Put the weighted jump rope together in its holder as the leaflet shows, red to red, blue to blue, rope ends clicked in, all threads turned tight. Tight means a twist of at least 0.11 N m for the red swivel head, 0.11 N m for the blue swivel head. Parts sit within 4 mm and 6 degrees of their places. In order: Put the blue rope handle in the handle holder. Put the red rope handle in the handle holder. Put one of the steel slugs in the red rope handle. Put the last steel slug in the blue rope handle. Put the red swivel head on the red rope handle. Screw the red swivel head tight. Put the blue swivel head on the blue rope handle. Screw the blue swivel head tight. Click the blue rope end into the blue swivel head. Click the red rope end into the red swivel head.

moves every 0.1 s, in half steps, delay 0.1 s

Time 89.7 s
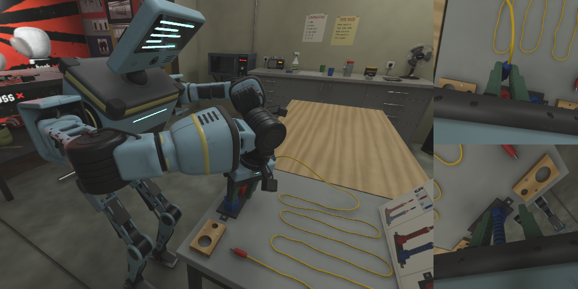C527 R519596356485598516413494450042e452551333 L547588397544587478455500411013e530549485

R504528459508464504500 L447464472482502468500
R504528459508464504500 L444464476484502467500
R504528459509464503500 L443464478483500466500
R502528460509466503500 L440464477483500466500
R501530464507470502500 L440464477484500467500
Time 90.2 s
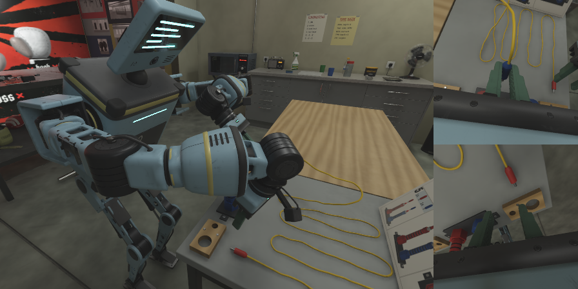C527 R520603345475595518435497424042e457556337 L533578390568564465455500411013e528544478

R502532474505476503500 L443464478484500467500
R502534485503486501500 L450472482485500471500
R502528493 L460482485488500476500
R501516497500498500500 L474500489493500485500
L486516494498500492500
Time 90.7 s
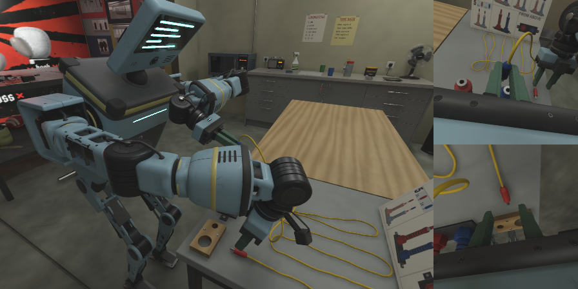C527 R520611339470594517450500414042e460560342 L519570385583538458455500411013e522540466

L496516499499500496500
hold
hold
hold
hold
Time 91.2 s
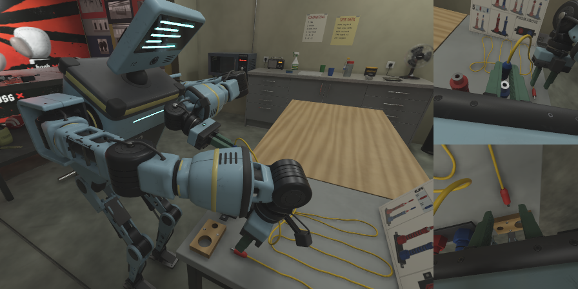C527 R520612339470594517450500413042e461560342 L517572384584534458455500411013e521541463

hold
L500498500
hold
hold
hold
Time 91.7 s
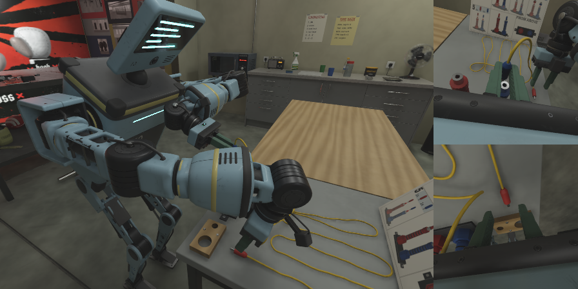C527 R520612339470594517450500413042e461560342 L517572384584534458455500411013e521541463

hold
hold
hold
hold
hold
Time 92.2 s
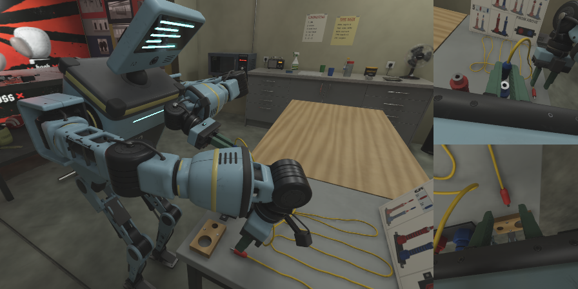C527 R520612339470594517450500413042e461560342 L517572384584534458455500411013e521541463

L497504497
L495508491499500498500
L495510491
L496512495
L497512499
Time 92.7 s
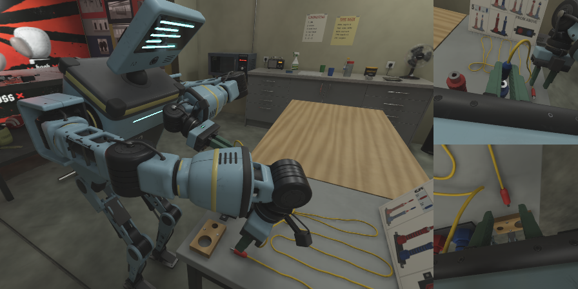C527 R520612339470594517450500413042e461560342 L516574383584533458455500411013e520542462

L499512498
L500514500e499502498
L500516500e499500498
hold
L498506501
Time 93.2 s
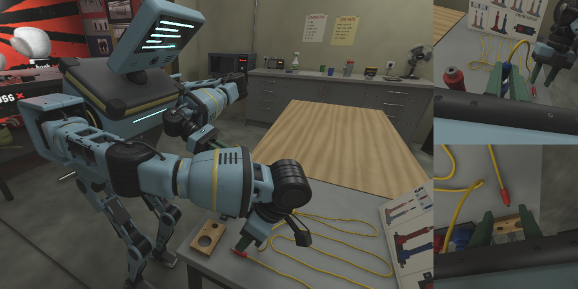C527 R520612339470594517450500413042e461560342 L516577383584533458455500411013e520543461

L500506500
hold
R500504500 L500506500
R497520499500496500500 L500512500
R495538497500494500500 L500520500
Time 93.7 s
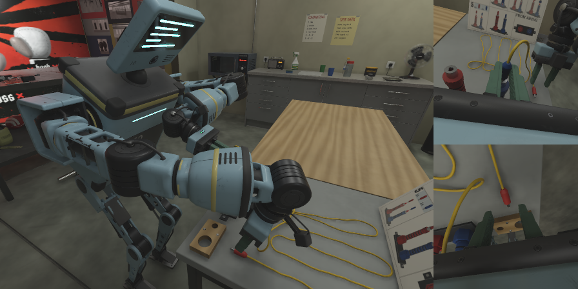C527 R520613339470594517450500413042e461560343 L516577383585532458455500411013e520543461

R497546499500494500500 L500522500
R497546499 L498526501
R500538500
R499526498
R502512499 L500510500
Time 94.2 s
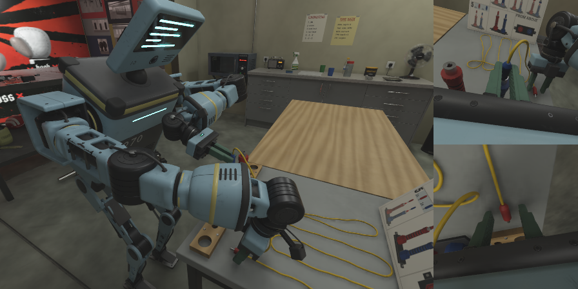C527 R519624339469594516453500411042e460566342 L516579383585531458455500410013e520544460

R502504499 L500502500
L502496499
L502490499
hold
L500494500
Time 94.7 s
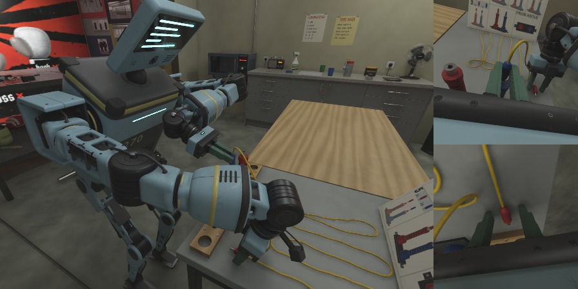C527 R519624339469594516454500411042e460566342 L516578383584534458455500411013e520544461

hold
hold
L500504500
L500508500
L500508500
hold
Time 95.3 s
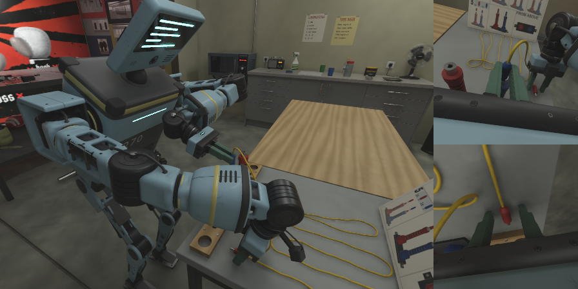C527 R519624339469594516454500411042e460566342 L516579383584533458455500411013e520544460

hold
R502502499500500500460 L500500500500500500518
R502502499500500500460
R502502499499500498460
hold
hold
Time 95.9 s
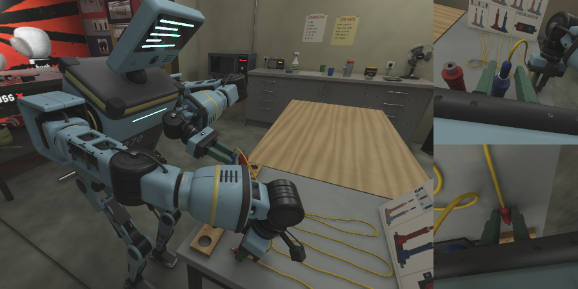C527 R519624339470594516454500411014e460566342 L516579383584533458455500411031e520544460

hold
R500498500 L498498501
R501474502 L478490511e495482497
R502444506499500496500 L460480525e486458494
R501418516495500489500 L471474549501502504500e496446522
R501404525491500484500 L499476570504504507500e516456558
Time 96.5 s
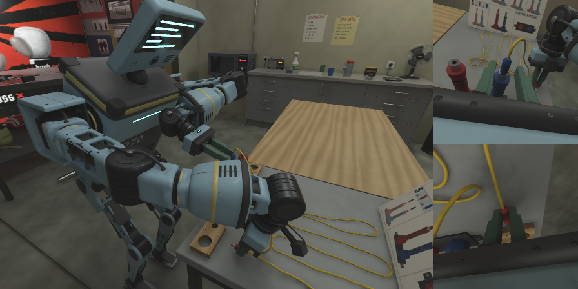C527 R520619339471594515454500411013e459563340 L512577385584533457455500411031e519540460

R505400530490500480500 L530484583505504511500
R505400530490500480500 L552490586509504514500
R505400530490500480500 L562492585509504514500
R505398530492500480500 L562492585508506512500
R504400532490500480500 L560492586508506512500
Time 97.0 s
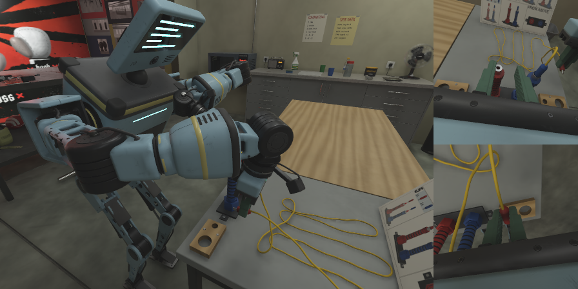C527 R520592347488599505454499411013e452549332 L519573407579543456451501413031e527533486

R504402534489500478500 L560492586509504514500
R506406540488500474500e485442505 L561492588509504514500
R507410542485500471500 L560492586508506512500
R506422546484500467500 L558492585508506512500
R507438548484500467500 L555494583508506512500e457520616
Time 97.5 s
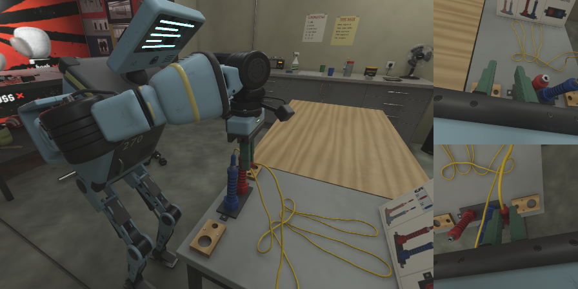C527 R522566357511599494454500411013e448534333 L535570430570555455446501416031e526537525

R506454546484500467500 L550494572505504511500
R507466548484500467500 L541494558505502509500
R507474548484498467500 L530494541504502507500
R504480547484498467500 L519498528504502505500
R504488547484500467500 L510500513
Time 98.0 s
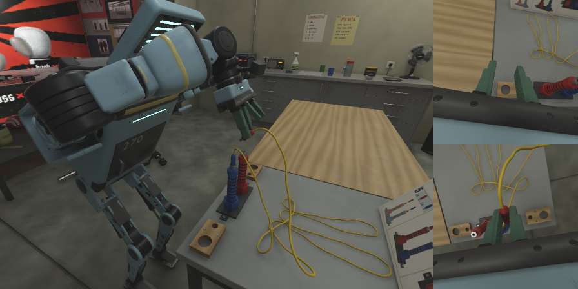C527 R524554370541589478454500411013e445526335 L547568447563563455443500418031e517543548

R505498549484500467500 L504500505
R505508551484500467500
R505516549485500467500
R503530549484500467500
R503540549484500467500e529502531
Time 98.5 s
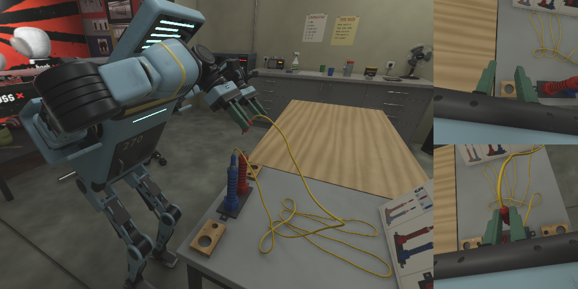C527 R525554383565568466453500412013e447524338 L548568449562564456442500418031e515543549

R503546549484500467500e535506539
R502550547484500469500e541514544
R500552542486498475500e541522544
R499546532490498480500e533520538
R500538519494500487500
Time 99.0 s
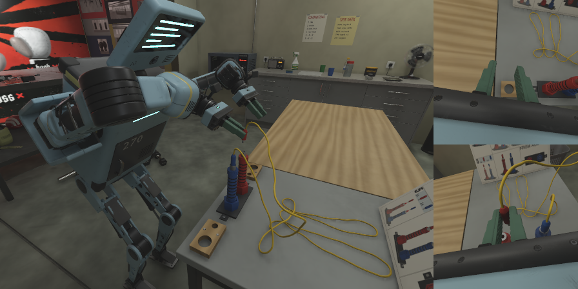C527 R526566396581541458454500411013e457527349 L548568449562564456442500418031e516543549

R500530508
R499518503
hold
hold
hold
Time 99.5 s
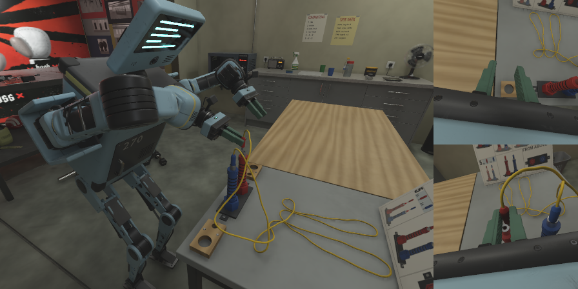C527 R526573399583535456454500411013e460530352 L548568449562564456442500418031e516543549

L500500500
hold
hold
hold
hold
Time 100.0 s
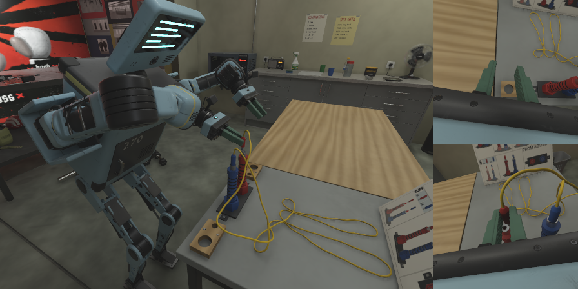C527 R526573399583535456454500411013e460530352 L548568449562564456442500418031e516543549

hold
hold
hold
hold
hold
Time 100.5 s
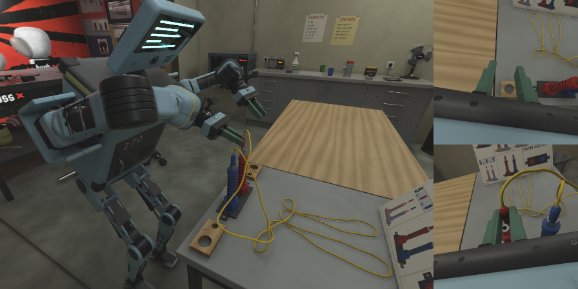C527 R526573398583535456454500411013e460530352 L548568449562564456442500418031e516543549

hold
R506502506499500498500
R510506512
R510508512
R506508506
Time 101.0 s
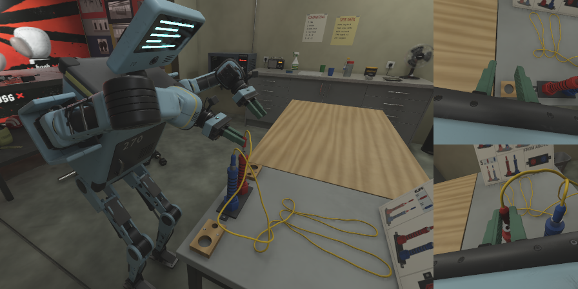C527 R527573400583534456454500411013e461531354 L548568449562564456442500418031e516543549

R503510503
R501512502
R500514500e502498506
R500516500e500490508
hold
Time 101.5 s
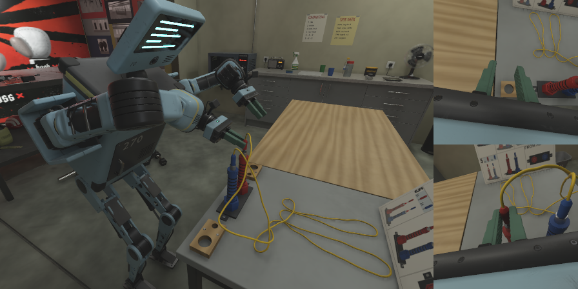C527 R528576401583534456454500411013e462532355 L548568449562564456442500418031e516543549

R500508500
hold
hold
R500512500
R500520500
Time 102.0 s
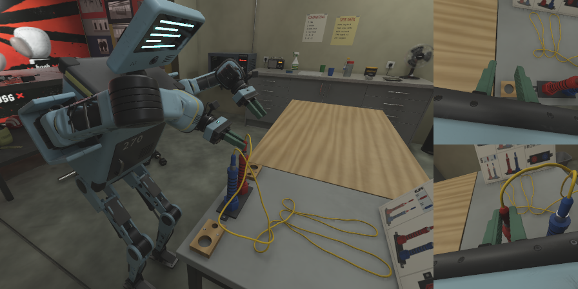C527 R528577401584533456454500411013e462531356 L548568449562564456442500418031e516543549

R500524500
R500528500
hold
hold
R501512497
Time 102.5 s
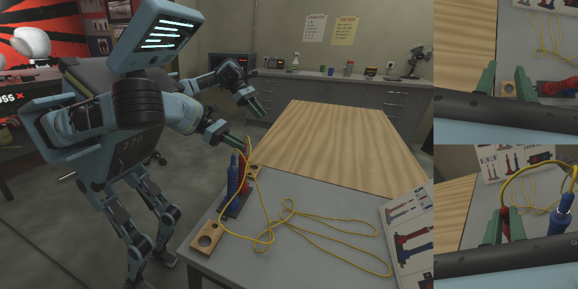C527 R527578401584531456453500412013e463532357 L548568449562564456442500418031e516543549

R501504497
R502498499
R502494499
R500492500
hold
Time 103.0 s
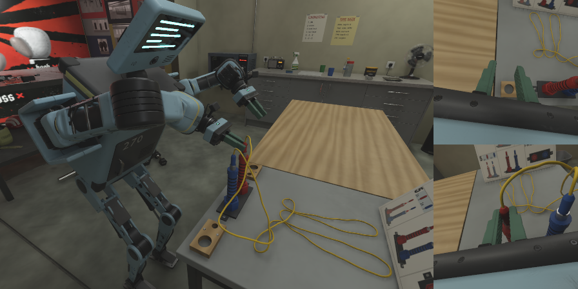C527 R528578401583534456454500411013e463532356 L548568449562564456442500418031e516543549

hold
hold
R500504500
R500508500
R500506500
hold
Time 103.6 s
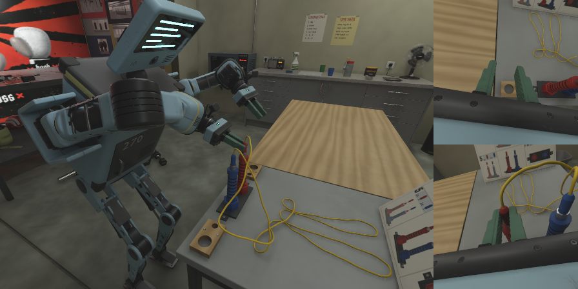C527 R528578401583534456454500411013e463532356 L548568449562564456442500418031e515543549

hold
hold
R500502500500500500518
hold
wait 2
R496498501
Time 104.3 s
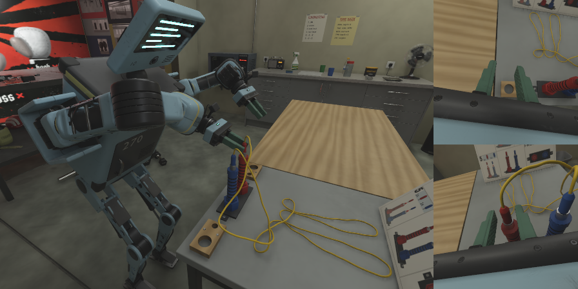C527 R527579401583534456454500411031e463532356 L548568449562564456442500418031e516543549

R478490511e496476514
R457478518501500502500e488450521
R443464499501498504500e472448492
R442456468502498508500e454456454
R452458433504496511500e436474417
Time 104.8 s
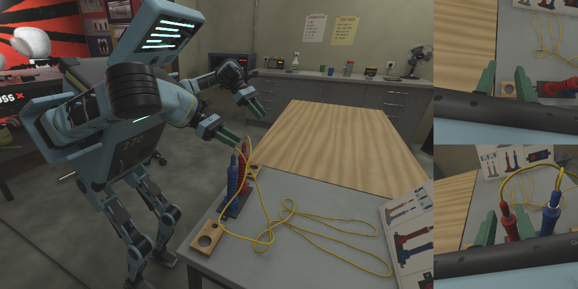C527 R519574403583535457454500411031e460525357 L548568450562564456442500418031e515543549

R461460416504496513500e423494394
R465464408506496513500e410500394
R464470406506494513500e395502399
R464478406506494513500
R464488404506494513500
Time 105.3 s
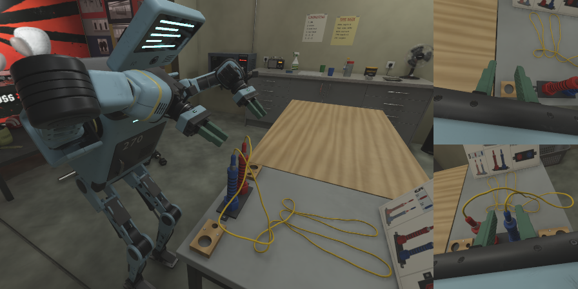C527 R508564381581546463459499409031e438521331 L548568449562564456442500418031e515543549

R463498403504494513500
R463506403504494513500
R464514406506496513500
R466518410506496513500
R469520422504496511500
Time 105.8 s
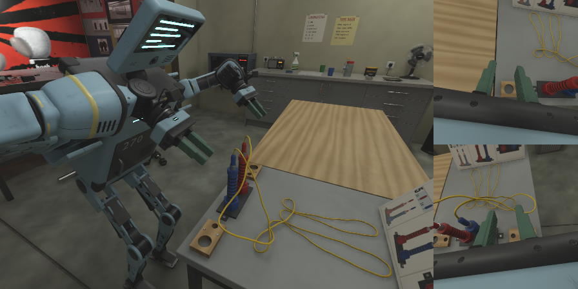C527 R498564355576557470464500407031e407532312 L548568449562564456442500418031e515543549

R474518437503496510500e429528487
R482514455
R489508470501498504500
R495506483
hold
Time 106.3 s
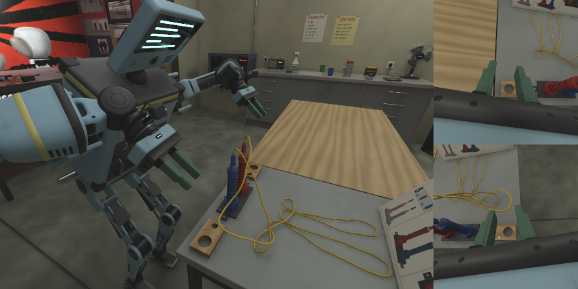C527 R491568340573564474467500406031e390541308 L548568449562564456442500418031e516543549

R500500500
hold
hold
hold
hold
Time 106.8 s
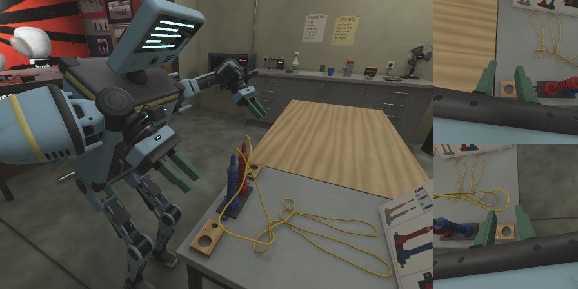C527 R491568339572564475467500406031e390541308 L548568449562564456442500418031e516543549

hold
hold
hold
hold
hold
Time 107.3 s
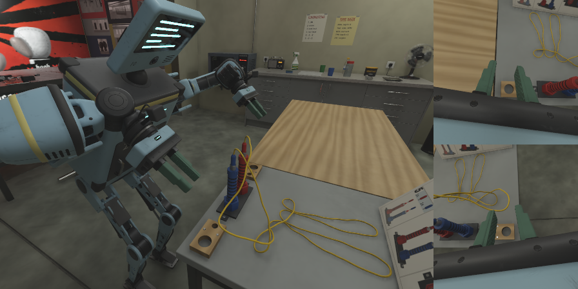C527 R491568339572564475467500406031e390541308 L548568449562564456442500418031e516543549

done
